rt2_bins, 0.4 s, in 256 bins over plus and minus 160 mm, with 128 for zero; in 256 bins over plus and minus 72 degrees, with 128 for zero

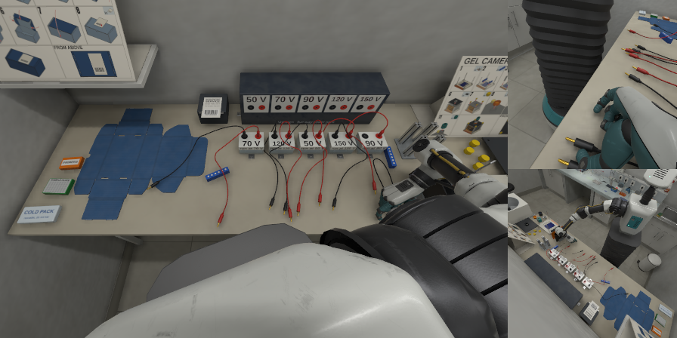R 93 -535 10, -46 13 -88, 26 97 1, 42, tips 15 8 118, 15 86 119, 7 43 74, -10 40 66, -21 39 60. Base. Head -20 60. Camera 53 -30 714, 46 -17 -87, -34 -94 0

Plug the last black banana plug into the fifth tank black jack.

0 132 144 128 128 128 128 143 128 128 128 128 128 128 128 128 128 128 128 128 128 128 128 128 128 128 128 128
